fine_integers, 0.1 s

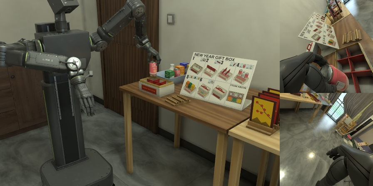R 555 -90 925, 0 0 -100, 100 0 0, 81, tips 13 -10 103, 18 89 104, 3 90 105, -11 90 102, -24 88 86. L 134 594 941, -1 -1 -100, -81 -58 1, 47, tips 11 -8 104, 21 -67 105, 6 -68 105, -8 -36 47, -18 -35 43. Base. Camera 1550 -498 1386, -77 53 -35, 57 82 -2
55526,-9026,92514,-22220,-22191,23,8060,1254,-1036,10329,1775,8899,10427,331,8962,10528,-1055,8990,10218,-2367,8784,8576,13370,59378,94052,27834,-14276,-56,4655,1138,-821,10417,2081,-6690,10517,552,-6781,10497,-826,-3568,4708,-1823,-3471,4316,0,0,0

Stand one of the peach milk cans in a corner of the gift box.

55524,-9027,92515,-22215,-22184,28,8060,1252,-1034,10329,1776,8898,10428,330,8961,10529,-1056,8989,10218,-2367,8783,8577,13429,59353,90151,27825,-14277,-71,3206,1303,-2527,10216,1982,-5836,10414,532,-5853,10297,-831,-3580,4679,-1767,-3394,4378,-26,18,1
